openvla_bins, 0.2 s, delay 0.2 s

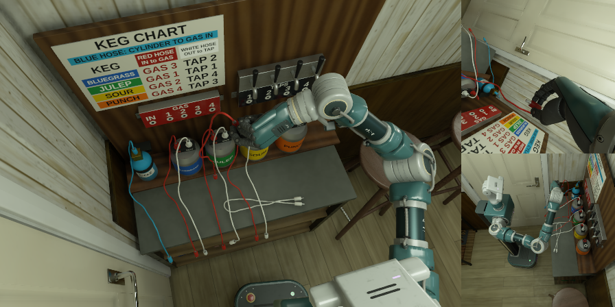R 21 -66 751, -73 -25 64, -46 87 -18, 10, tips 15 36 124, 23 61 125, 6 60 125, -10 42 56, -22 42 51. Base. Camera 2057, 0 -42 -91

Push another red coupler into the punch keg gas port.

128 128 128 128 128 128 0 128 128 128 128 128 128 128 128 128 128 128 128 128 128 128 128 128 128
